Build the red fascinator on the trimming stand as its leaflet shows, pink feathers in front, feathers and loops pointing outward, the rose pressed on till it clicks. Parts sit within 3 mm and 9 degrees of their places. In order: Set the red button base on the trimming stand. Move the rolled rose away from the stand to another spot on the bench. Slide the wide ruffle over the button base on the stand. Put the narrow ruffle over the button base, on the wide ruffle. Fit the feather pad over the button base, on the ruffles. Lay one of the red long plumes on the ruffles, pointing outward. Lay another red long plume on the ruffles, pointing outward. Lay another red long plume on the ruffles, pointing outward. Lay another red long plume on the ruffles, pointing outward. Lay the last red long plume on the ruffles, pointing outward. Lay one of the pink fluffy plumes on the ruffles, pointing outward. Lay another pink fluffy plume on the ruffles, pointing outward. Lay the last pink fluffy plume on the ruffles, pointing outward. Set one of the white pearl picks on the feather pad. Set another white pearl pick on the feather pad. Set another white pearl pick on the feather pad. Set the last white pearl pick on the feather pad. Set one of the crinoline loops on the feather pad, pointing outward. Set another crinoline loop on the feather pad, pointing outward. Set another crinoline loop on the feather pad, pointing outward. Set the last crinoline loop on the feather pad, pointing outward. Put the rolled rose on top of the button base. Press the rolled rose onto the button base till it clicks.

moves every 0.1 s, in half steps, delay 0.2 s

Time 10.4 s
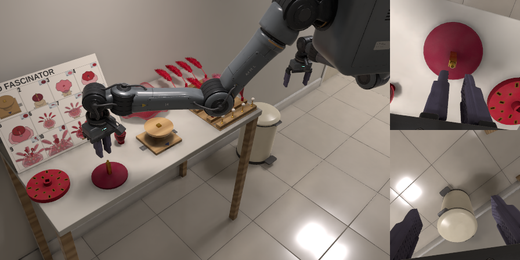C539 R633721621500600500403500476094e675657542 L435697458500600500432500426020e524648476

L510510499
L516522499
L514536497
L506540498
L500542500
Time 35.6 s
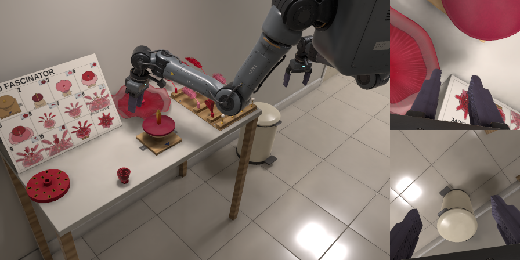C539 R633721621500600500403500476094e675657542 L450698527483599496473492404038e539657489

L501502605514416504500
L502506601511418503500
L504516587508428499500
L502526571504442494500
L504532543499464492500
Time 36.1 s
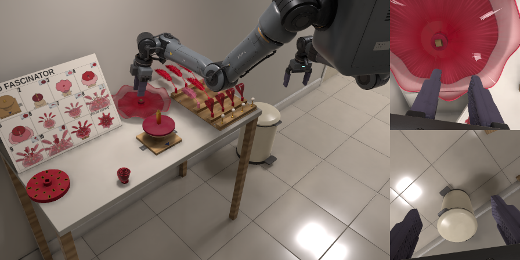C539 R633721622500600500403500476094e675657542 L450700557483598494556505417038e528645515

L504530520496484493500
L503518503496494495500
L502506499
hold
hold
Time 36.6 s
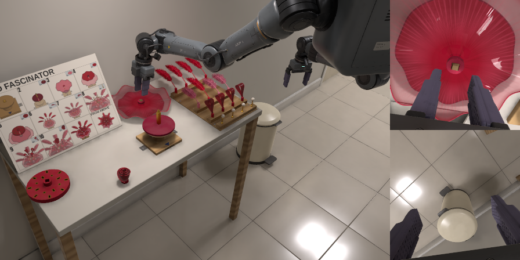C539 R633721621500600500403500476094e675657542 L451706564490599490570500429038e526638526

L500514500
L497528499
L497536499
L497538497500500500497
L497536497500500500496
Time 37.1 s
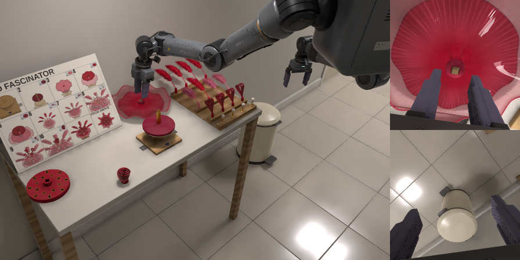C539 R633721621500600500403500476094e675657542 L451710563490599490570500429038e527638527

L497528499
L499516498
hold
L500500500500500500497
hold
